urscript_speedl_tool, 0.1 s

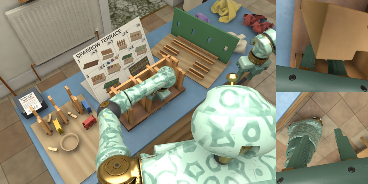R 457 741 564, 0 100 1, 99 0 13, 44. L 79 931 587, -20 97 13, -60 -23 77, 20. Base. Camera 1005, 0 83 55, 100 0 0

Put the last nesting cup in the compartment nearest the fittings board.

speedl(in_tool([0.000, 0.000, 0.000, 0.00, 0.00, 0.00]), a=5) # right
rq_move(153) # right
speedl(in_tool([0.010, -0.015, -0.149, 0.00, 0.00, 0.00]), a=5) # left
rq_move(210) # left
set_base([0.000, 0.000, 0.00])
